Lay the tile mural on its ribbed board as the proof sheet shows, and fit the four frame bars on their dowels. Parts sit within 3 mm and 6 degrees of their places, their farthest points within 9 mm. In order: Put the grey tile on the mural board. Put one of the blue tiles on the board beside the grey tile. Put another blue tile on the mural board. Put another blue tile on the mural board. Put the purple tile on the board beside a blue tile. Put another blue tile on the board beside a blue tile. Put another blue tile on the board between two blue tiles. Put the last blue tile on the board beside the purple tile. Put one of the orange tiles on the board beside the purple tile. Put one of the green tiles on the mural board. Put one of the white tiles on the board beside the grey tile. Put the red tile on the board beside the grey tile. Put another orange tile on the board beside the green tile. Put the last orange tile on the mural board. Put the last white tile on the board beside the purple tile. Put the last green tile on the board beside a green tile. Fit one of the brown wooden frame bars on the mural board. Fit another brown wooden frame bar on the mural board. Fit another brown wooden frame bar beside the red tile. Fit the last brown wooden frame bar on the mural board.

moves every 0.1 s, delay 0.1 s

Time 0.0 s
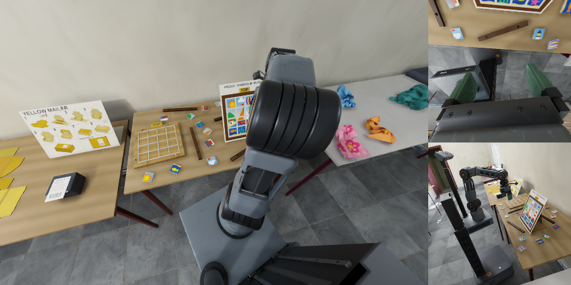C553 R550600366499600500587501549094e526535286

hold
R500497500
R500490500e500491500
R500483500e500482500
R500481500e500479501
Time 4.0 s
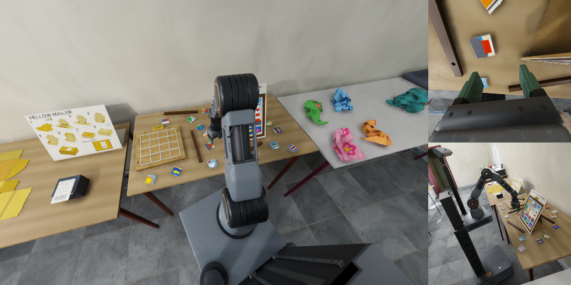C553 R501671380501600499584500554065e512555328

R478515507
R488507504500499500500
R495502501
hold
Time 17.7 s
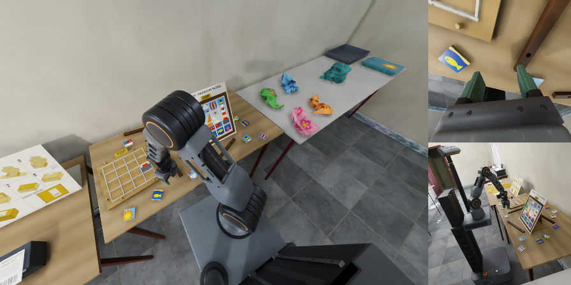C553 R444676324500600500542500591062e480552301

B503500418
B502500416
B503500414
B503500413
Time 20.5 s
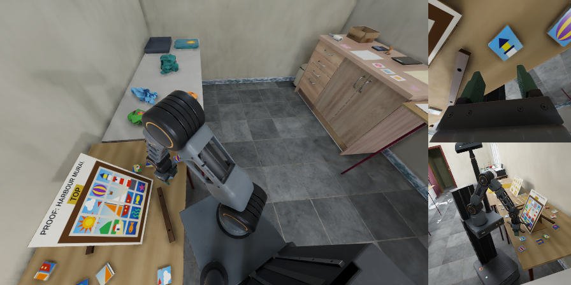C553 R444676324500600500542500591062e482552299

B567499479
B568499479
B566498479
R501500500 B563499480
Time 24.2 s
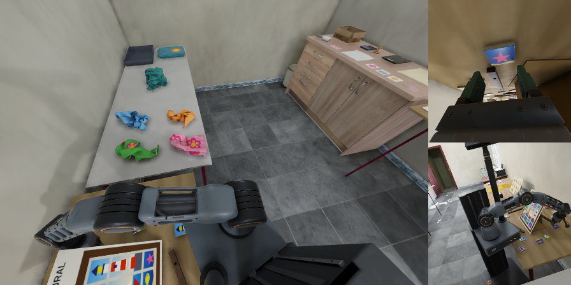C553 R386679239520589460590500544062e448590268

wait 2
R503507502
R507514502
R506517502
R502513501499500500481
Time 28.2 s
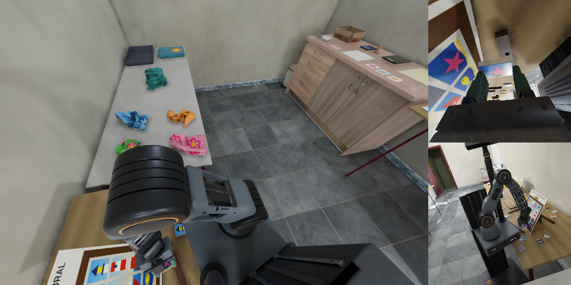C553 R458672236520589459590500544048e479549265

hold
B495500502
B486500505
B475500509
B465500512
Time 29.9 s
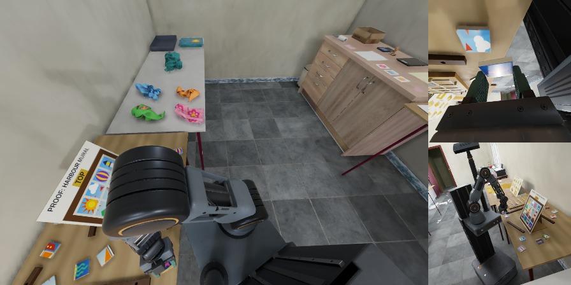C553 R459672236520589460590500544048e479549265

B461499513
B470499509
B481500505
B491500501
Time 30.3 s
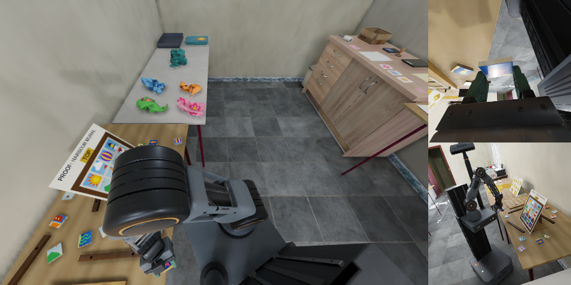C553 R459672236520589460590500544048e479549266

hold
hold
hold
R500500500
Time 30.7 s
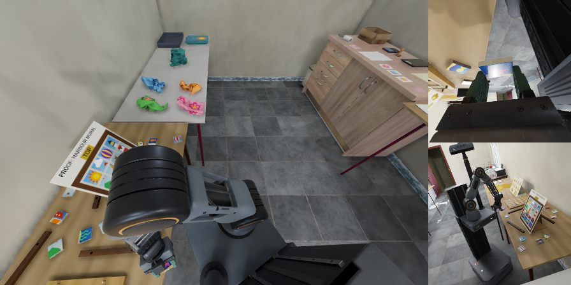C553 R459672236520589459590500544048e480549265

hold
hold
R499500499500499500500
R495500498500497500500
R485501492500490500500
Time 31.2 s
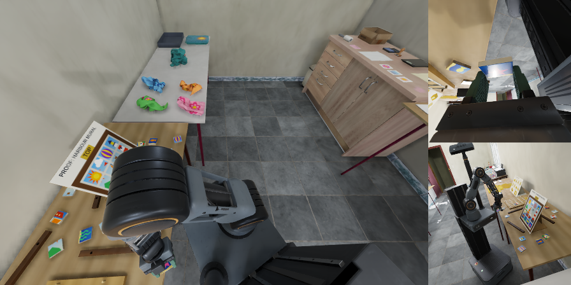C553 R458672236521589460589500545048e479549265

R473501486500482500500
R461501480500474500500
R453500477500469500500
R450500476501467500500
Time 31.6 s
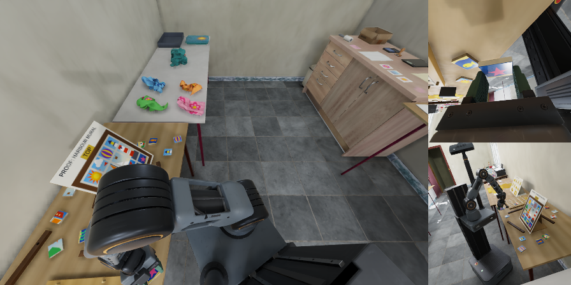C553 R443673228534589469567500574048e470557259

R449500475501467501500
R448501475500467501500
R448502476500467501500
R452504478500469500500
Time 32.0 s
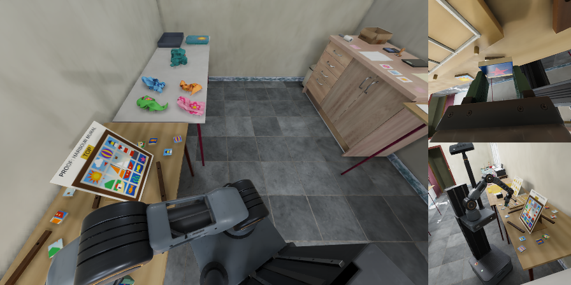C553 R424673218544589487530499595048e462570252

R458505480499473500500
R471505485499481501500
R483504492499490501500
R493502496499496501500
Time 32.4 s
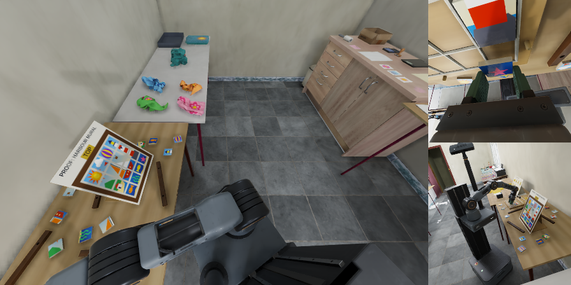C553 R409676211546589502496500600048e455592244

hold
R500500499500499500500
R500499500
hold
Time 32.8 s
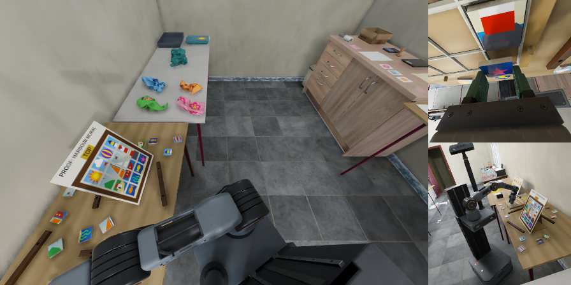C553 R408676210545589503493500600048e454595243

hold
hold
R501502504500501500500
R502506509500502500500
R502510509
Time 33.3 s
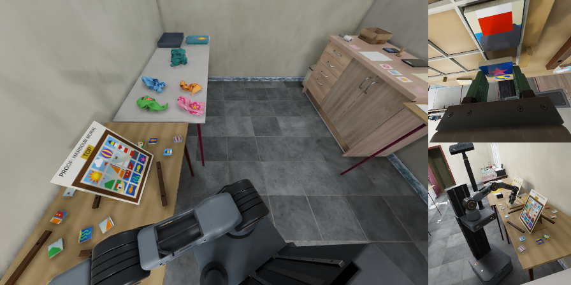C553 R408677211545589503494500600048e454595243

R501511505
R500509501
hold
hold
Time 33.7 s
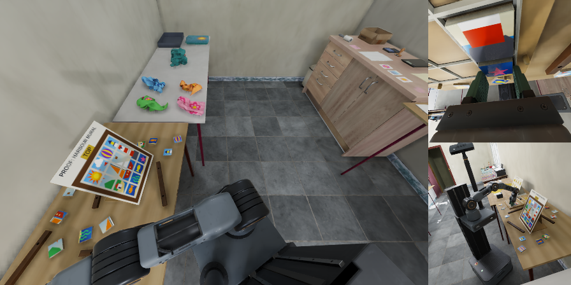C553 R409681213545589503495500600048e454596244

hold
hold
R500500501500500500510
R500500501500500500506
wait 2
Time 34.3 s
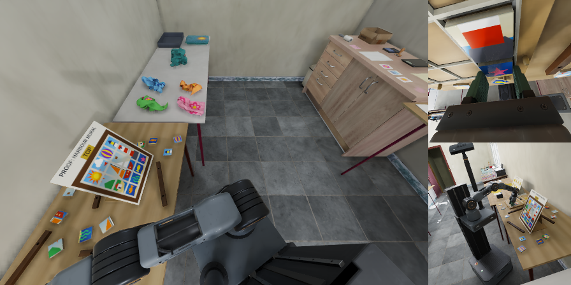C553 R408681213545589503495500600048e453596244

hold
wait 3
R500497500
R501493501500501500500
R504488505500505502500
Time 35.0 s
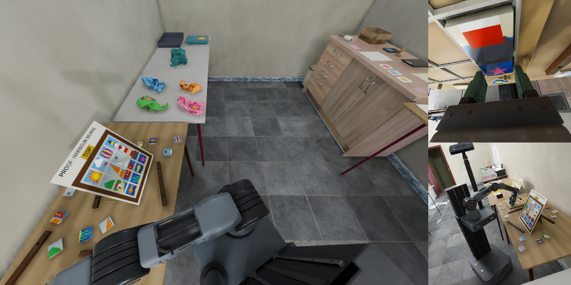C553 R408680213545589503495500600054e454596244

R507486512500511504508
R514488524501520507500
R520492534501529509500
R524495541503535511500
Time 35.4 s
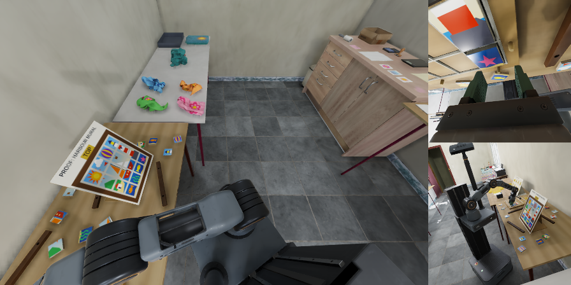C553 R412676219540592496511499599054e456582249

R525498545504537511500
R526501545506537510500
R526502546508537509500
R526504546509537508500
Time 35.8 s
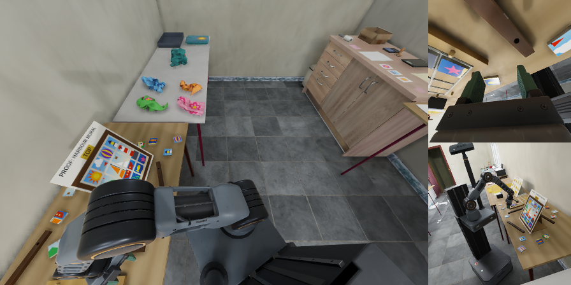C553 R422674239517598485566500575062e468559263

R526507546510536507500
R525510544510534505500
R522512539510530503500
R515511527507521502500
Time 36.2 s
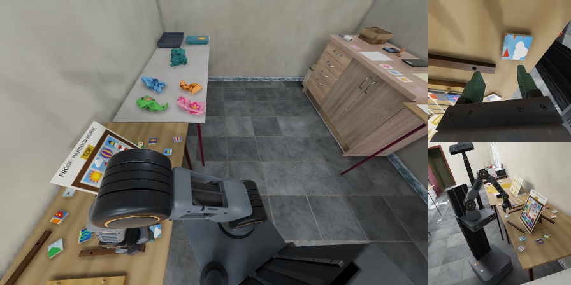C553 R433677259501600495595500532062e473553269

R508509514504511501500
R503505506502505500500
R502502502501501499500
hold
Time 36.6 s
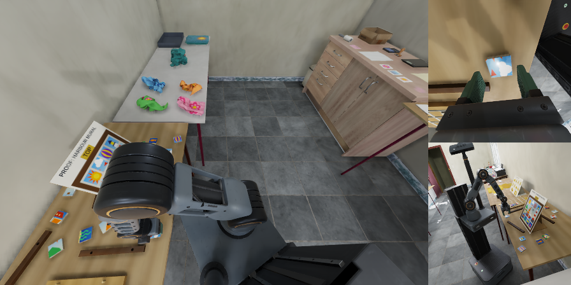C553 R436680264499600500599501517062e472553270

hold
hold
R500507501500501500500
R500514501
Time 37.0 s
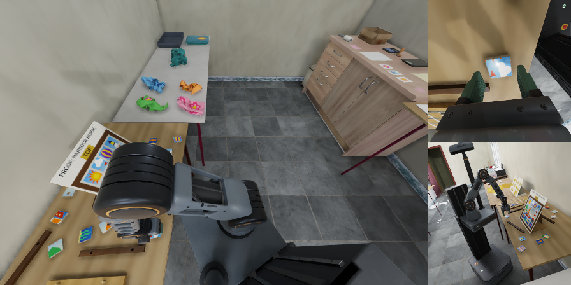C553 R436681264500600500598500517062e472553270

R500516501
R500514500500500500481
R500508500
R499503500
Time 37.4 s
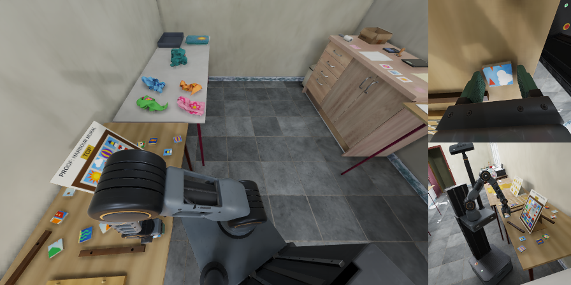C553 R436687265500600500599500516062e468557269

R500501500
hold
hold
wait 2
R500489500
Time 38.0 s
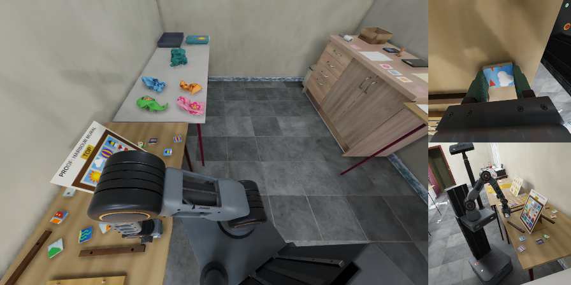C553 R436687265500600500599500516048e467558269

R500477500
R500469500
R501469501
R501480501
